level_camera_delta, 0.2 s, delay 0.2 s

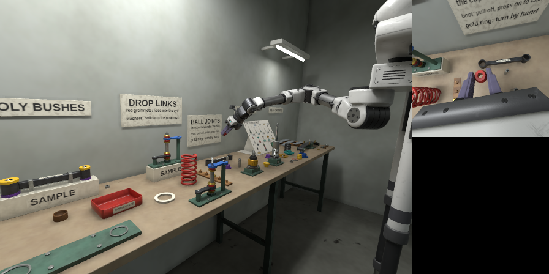R 116 148 1144, -52 72 46, 65 -1 76, 27. Base. Camera 1119, 0 15 99, 100 -2 0

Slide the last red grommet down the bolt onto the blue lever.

R470500400500485500474 B500500500
